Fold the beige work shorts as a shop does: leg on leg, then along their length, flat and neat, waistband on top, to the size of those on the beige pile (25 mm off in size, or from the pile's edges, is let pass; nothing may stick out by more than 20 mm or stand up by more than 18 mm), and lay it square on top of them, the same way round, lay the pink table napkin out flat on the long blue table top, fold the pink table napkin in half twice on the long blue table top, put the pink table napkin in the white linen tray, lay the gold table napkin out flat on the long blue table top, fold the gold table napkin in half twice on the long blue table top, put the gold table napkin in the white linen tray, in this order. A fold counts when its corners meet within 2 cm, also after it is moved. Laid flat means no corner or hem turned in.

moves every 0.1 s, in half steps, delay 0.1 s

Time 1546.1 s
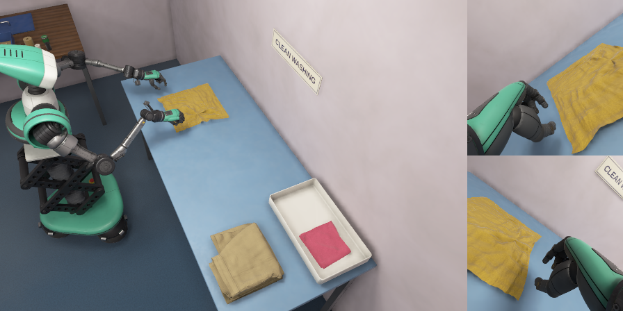C551 R428858604532592520584462539018t515524625i515570625m506543574r490540566l478539559e344854525 L394858679537592510414538465017t515476624i515431626m506457574r490460566l478461560e275821693

B491498500
hold
hold
hold
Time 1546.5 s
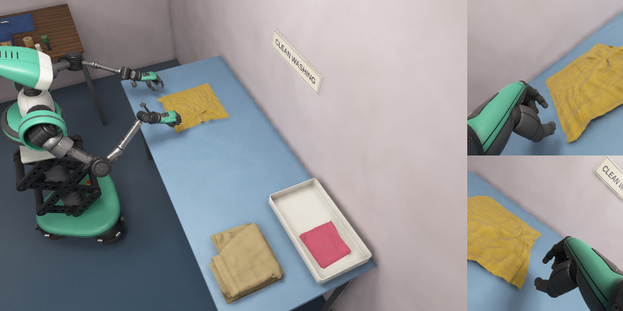C551 R426858602532593520584462539018t515524625i515570625m506543574r490540566l478539559e339854522 L391858677536593510414537465017t515476624i515431626m506457574r490460566l478461560e271821690

hold
hold
hold
hold
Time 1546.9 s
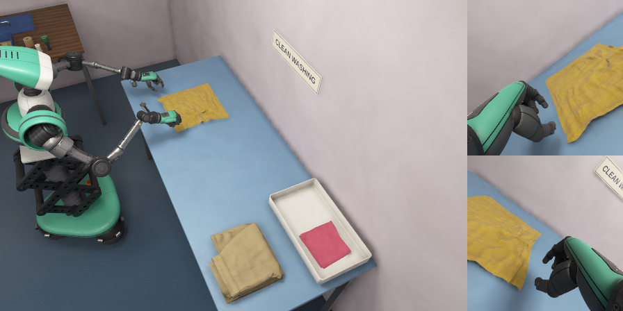C551 R425858602532593520584462539018t515524625i515570625m506543574r490540566l478539559e339854522 L391858677537593510414538465017t515476624i515431626m506457574r490460566l478461560e271821690

hold
hold
hold
R502502502502498502500 L502502500498500498500
R504508506506498504500 L504508500494502496500
